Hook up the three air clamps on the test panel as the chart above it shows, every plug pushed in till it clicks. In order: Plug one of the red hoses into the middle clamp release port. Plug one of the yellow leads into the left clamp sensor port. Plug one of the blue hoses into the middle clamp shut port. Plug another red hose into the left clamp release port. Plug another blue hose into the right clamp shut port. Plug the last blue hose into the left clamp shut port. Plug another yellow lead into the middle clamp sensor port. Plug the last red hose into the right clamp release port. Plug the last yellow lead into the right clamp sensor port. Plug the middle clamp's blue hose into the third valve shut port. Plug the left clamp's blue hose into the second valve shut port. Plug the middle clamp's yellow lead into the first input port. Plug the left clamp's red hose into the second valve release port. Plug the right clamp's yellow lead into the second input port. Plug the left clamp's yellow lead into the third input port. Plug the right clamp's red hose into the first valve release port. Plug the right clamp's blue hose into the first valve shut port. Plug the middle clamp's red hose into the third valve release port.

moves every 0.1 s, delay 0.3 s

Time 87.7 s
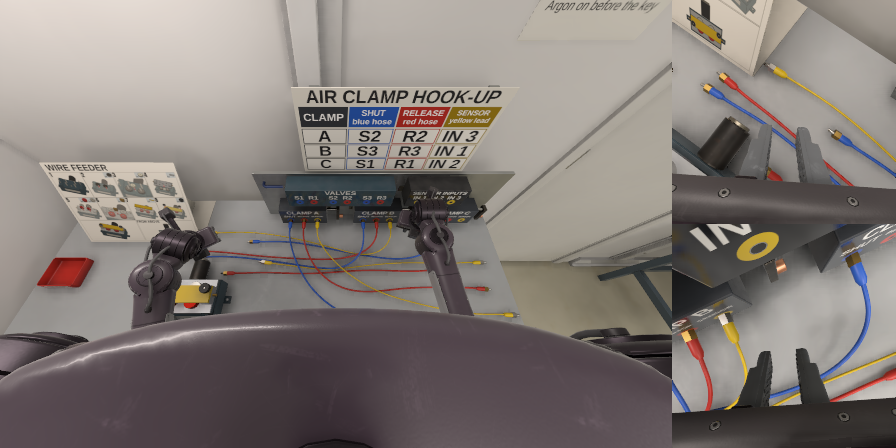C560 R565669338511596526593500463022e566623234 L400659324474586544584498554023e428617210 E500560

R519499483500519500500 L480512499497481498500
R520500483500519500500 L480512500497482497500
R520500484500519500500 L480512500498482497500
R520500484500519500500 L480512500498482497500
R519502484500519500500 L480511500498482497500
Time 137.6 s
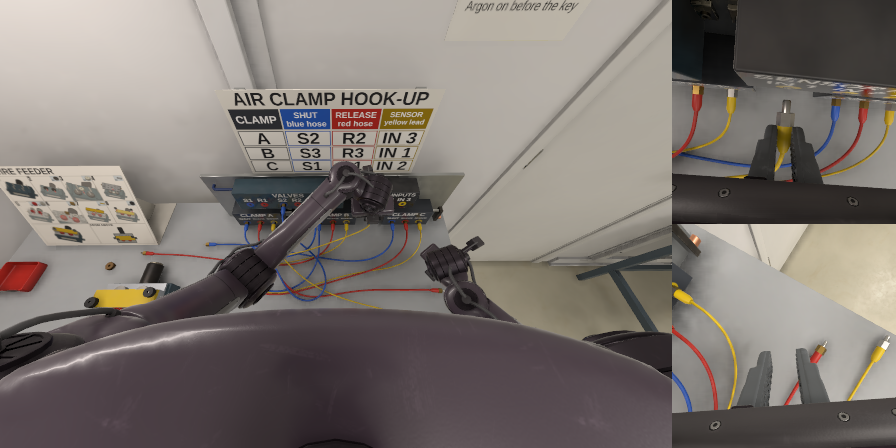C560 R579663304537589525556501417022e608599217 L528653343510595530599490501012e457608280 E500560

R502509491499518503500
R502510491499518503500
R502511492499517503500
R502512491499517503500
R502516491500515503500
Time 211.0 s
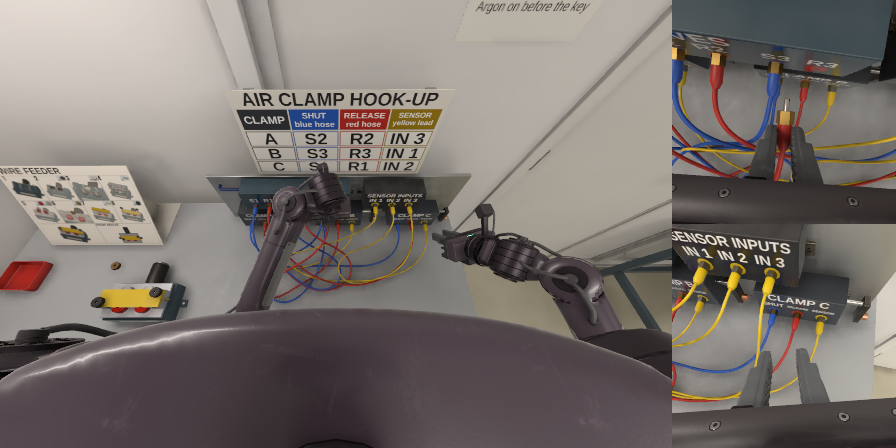C560 R573641321481575563596501528022e603597203 L498645337498596529600501503013e453621254 E500560

L504510506
L503505503
L501502501
L499500500500501500500
hold
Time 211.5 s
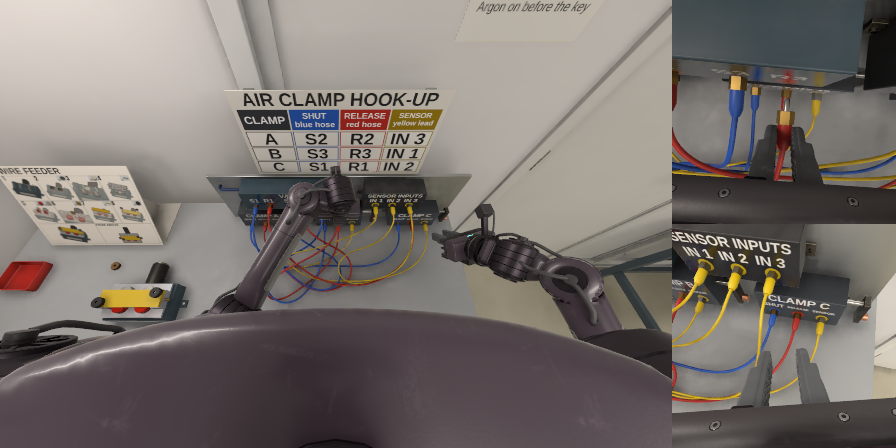C560 R573641321481576563596501528022e604597203 L503652341500596530600500500013e450619260 E500560

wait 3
L498499499
hold
L498499498
hold
hold
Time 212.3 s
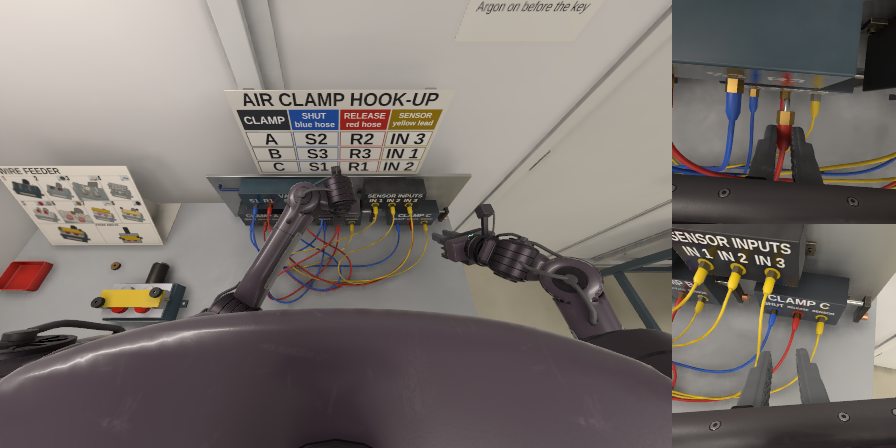C560 R573641321481576563596501528022e604597203 L503652342500596530600500499013e450619261 E500560

hold
L498499502499499500500
L498498505498499499500
L498497507
L499498507499500500500
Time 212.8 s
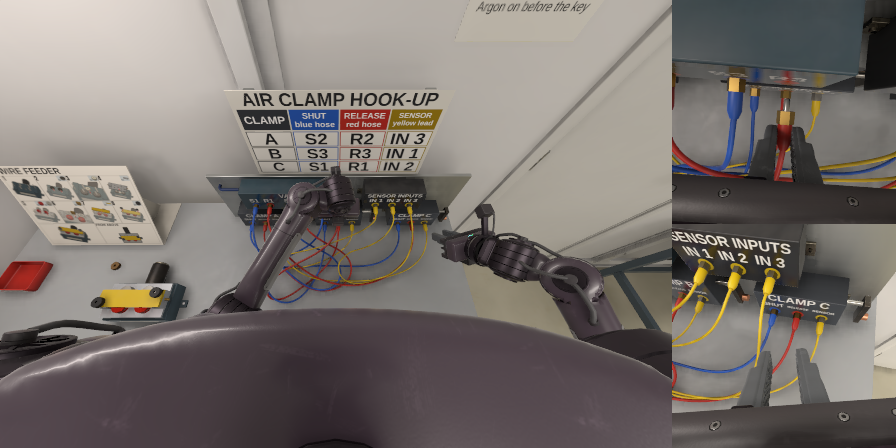C560 R573641321481575563596501528022e604597203 L502652342500596529600500500013e450619261 E500560

L499499506
L499499505
hold
hold
hold
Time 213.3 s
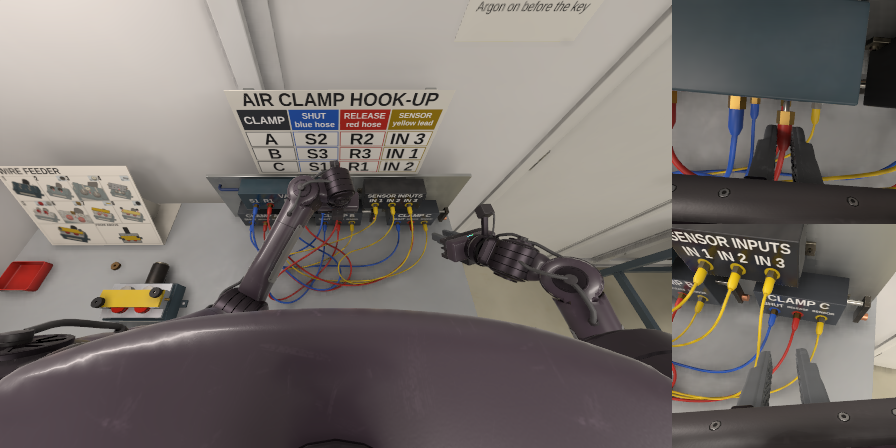C560 R573641321481576563596501528022e604597203 L502652345500596527600500500013e453618263 E500560

L499498503
L499498505
L499498507
L499497507
L499497508
L499497510
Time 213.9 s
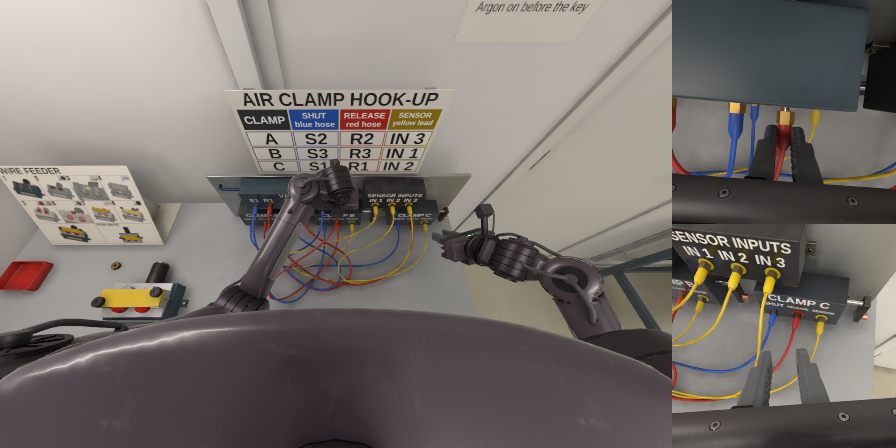C560 R573641321481575563596501528022e604597204 L502652347500597526600500500013e453617265 E500560

hold
hold
L499497505
L499498500
L499498497
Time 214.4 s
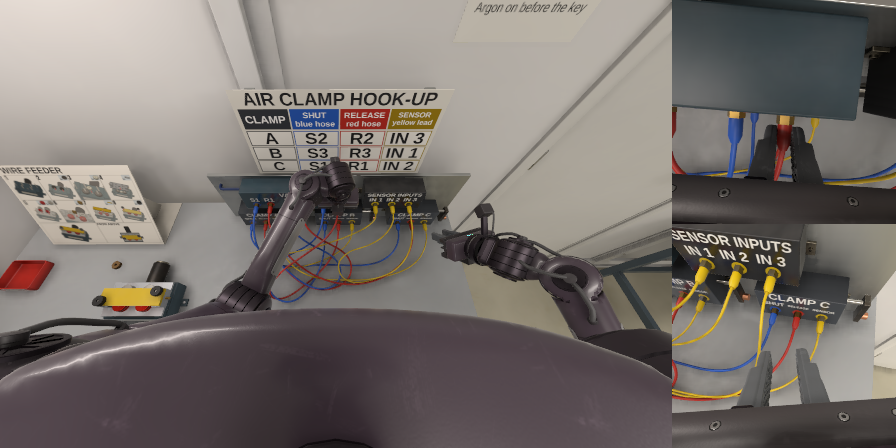C560 R573641322481575563596501528022e604597205 L502652349500597525600500500013e454617268 E500560

L499498495
L499498495
L499498495
hold
hold
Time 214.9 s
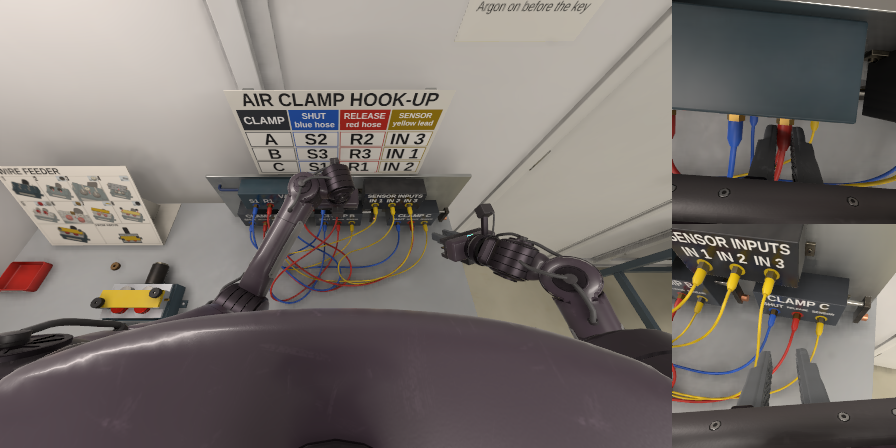C560 R573641321481576563596501528022e604597203 L502652347500596527600500500013e453617264 E500560

L499498497
L499498499500500500510
hold
hold
hold
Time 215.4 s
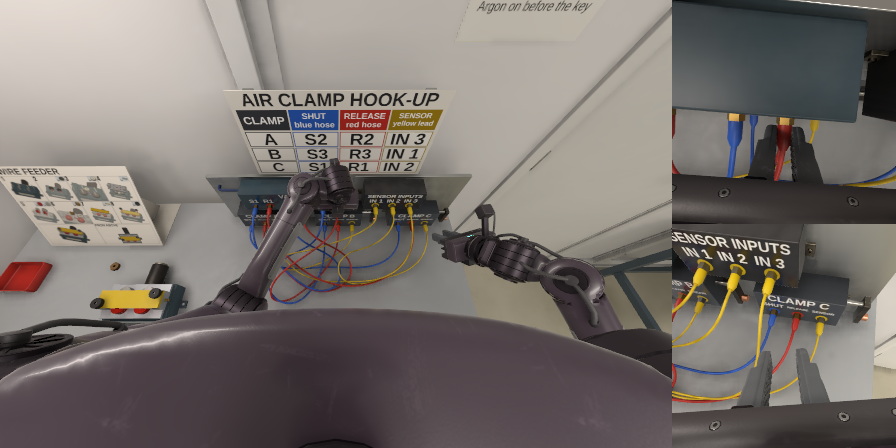C560 R573641320481576563596501528022e603596202 L502652347500596527600500500013e452617264 E500560

L499499499
L499496498501500500500
L497491497503500499500
L490487494505501498500
L482484491508501498500
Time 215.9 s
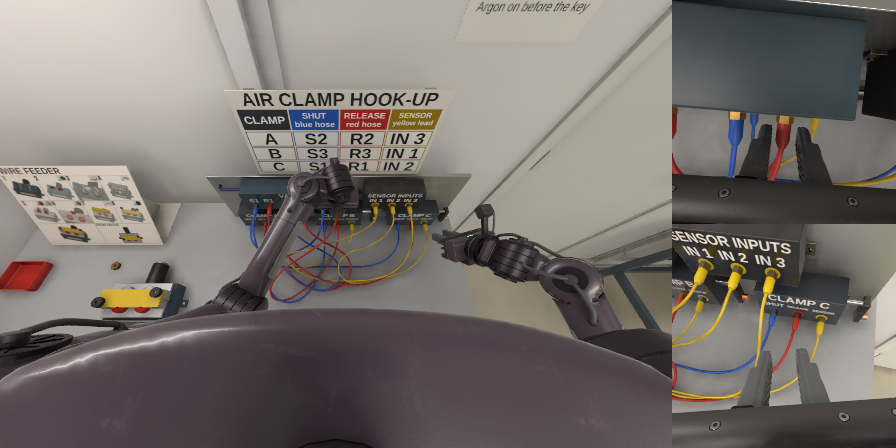C560 R573641321481575563596501528022e604597203 L502652348500596527600500500023e453617265 E500560

L470484489511502498500
L459486488512503499500
L453489487512503499500
L450491486512504499500
L448492486511504500500e433487477
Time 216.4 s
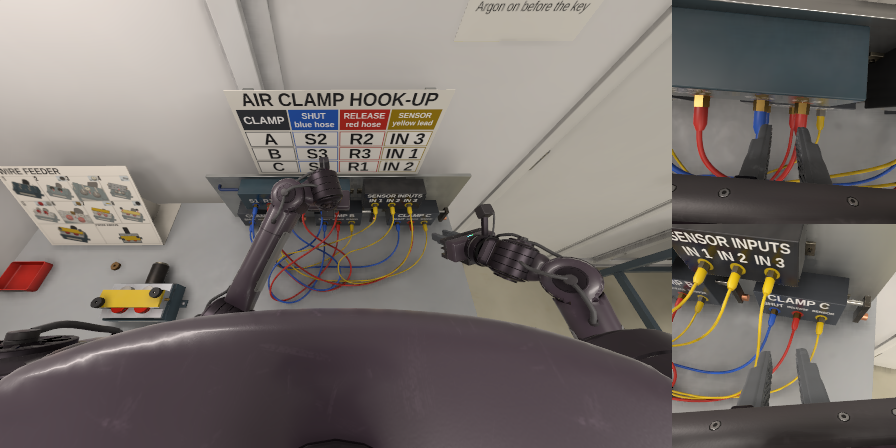C560 R573641321481575563596501528022e603597203 L494645345504592539600497498023e445620257 E500560

L448494486510504501500e424474479
L448498485508503502500e421461475
L447500485507503502500e426449471
L446500485507504502500e433439469
L448500485507504502500e447434470
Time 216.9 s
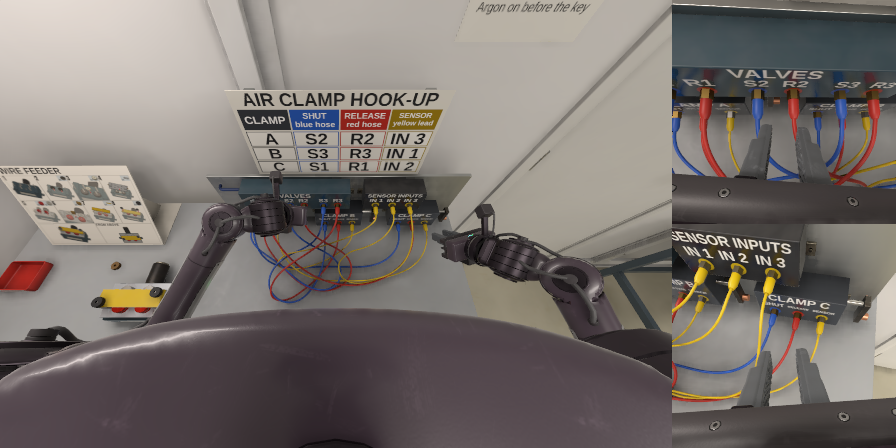C560 R573641321481575563596501528022e604597203 L468640338507581558600498490023e411615243 E500560

L458500488505503502500e462441479
L467500491504503502500e474448490
L472500493503502501500e480451497
L474500493502502501500e488464490
L471500491502503501500e501486472
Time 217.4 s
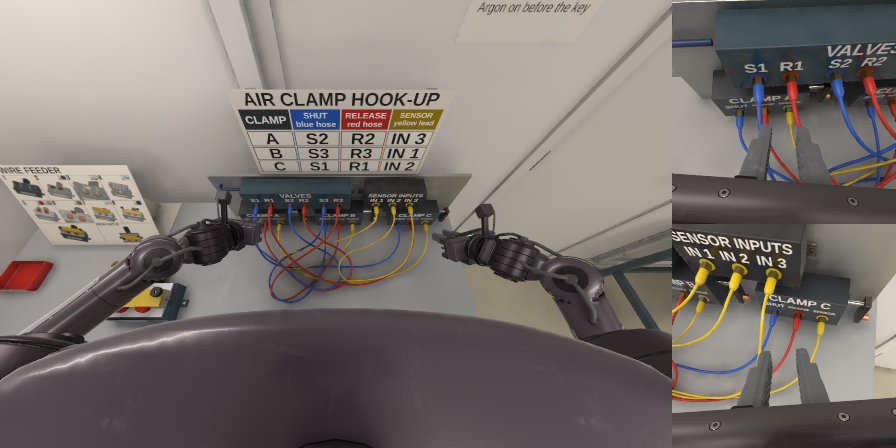C560 R574641321481575563596501528022e605597204 L441640331509574566599503484023e379584228 E500560

L466501489501503500500e512506457
L462501487500502500500e520517453
L457501487500503500500e525521457
L456502487499503499500e524520467
L462502489497502498500e517516482
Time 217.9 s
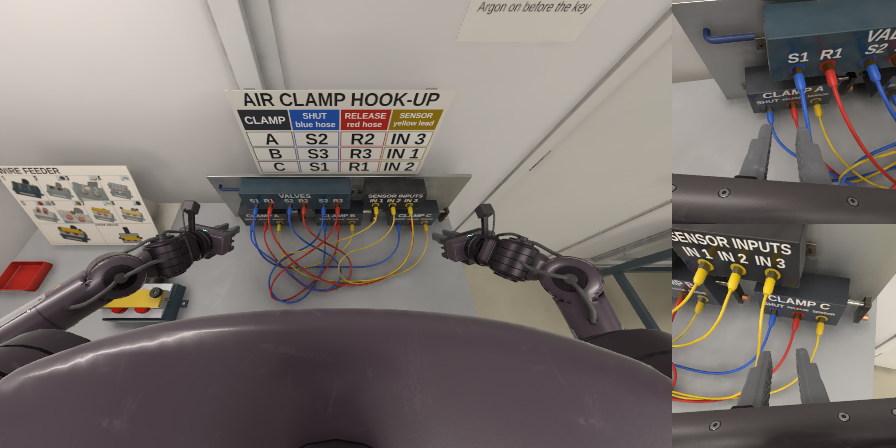C560 R574641321481576563596501528022e604597203 L425641326512572569597505478023e376570215 E500560

L473501493496502498500e509512495
L485500496496501499500e503508502
L494500498497500499500e500505504
L499499498498500499500e499502503
hold
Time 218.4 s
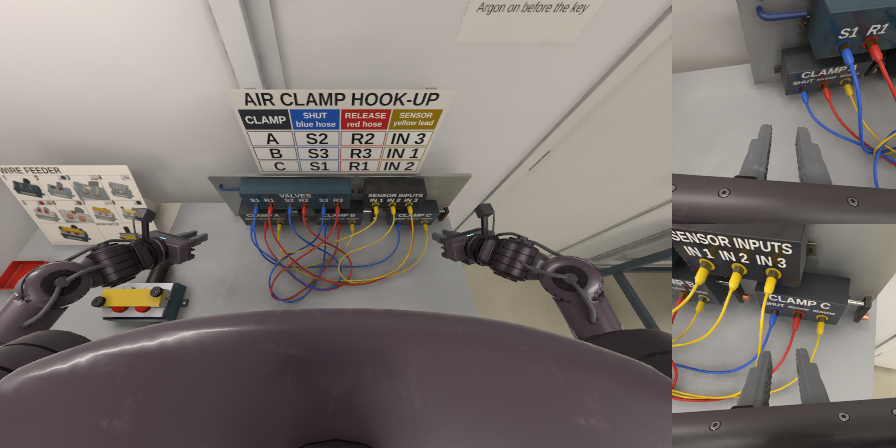C560 R574641321481576563596501528022e605597204 L404641321517574565596501473023e387580202 E500560

hold
hold
hold
hold
L501500499
